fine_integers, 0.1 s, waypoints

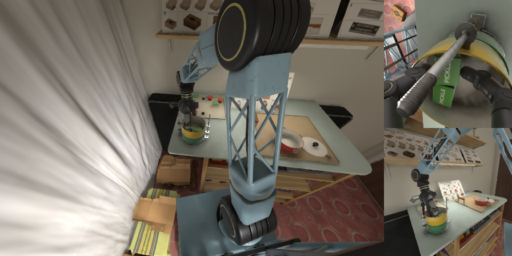R 550 115 115, -34 1 -94, 91 -25 -33, 37, tips 0 -32 176, 30 127 155, 0 29 178, -30 123 159. Base. Camera 18 189 696, 66 -12 -74, -18 -98 0
54976,11509,11500,-22869,-17716,3873,3738,0,-3216,17575,3034,12650,15510,0,2852,17841,-3034,12304,15853,0,0,0

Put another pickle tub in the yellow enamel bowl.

54976,11393,13232,-22880,-17619,3918,3858,0,-3225,17573,3034,12659,15499,0,2856,17840,-3034,12037,16119,50,0,-9
